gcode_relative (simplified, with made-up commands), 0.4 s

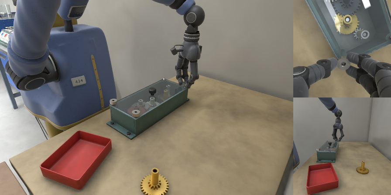R 597 206 924, -1 -1 -100, -87 49 0, 17, tips 0 -20 176, 15 19 178, -15 19 178. Base. Camera 1000 -501 1283, -58 65 -48, 74 67 0

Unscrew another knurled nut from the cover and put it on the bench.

G91 G1 X-0.1 Y2.3 Z0.1 A-0.1 B0.4 C44.9 S2.1
